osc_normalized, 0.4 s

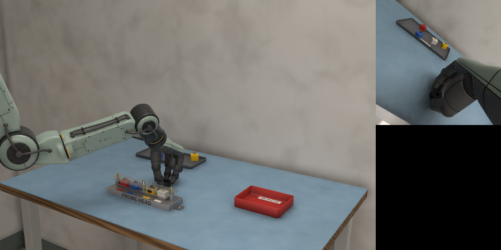R 478 -384 20, 0 0 -100, 95 -31 0, 24, tips 20 34 148, 31 76 150, 8 78 150, -14 52 67. Camera -851 -826 592, 93 26 -27, 27 -96 0

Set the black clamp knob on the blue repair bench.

[-0.004, 0.001, 0.004, 0.000, 0.000, 0.000, 0.54, -0.002, -0.051, 0.009, 0.007, 0.025, 0.006, 0.000, 0.025, 0.007, 0.000, 0.000, 0.000]
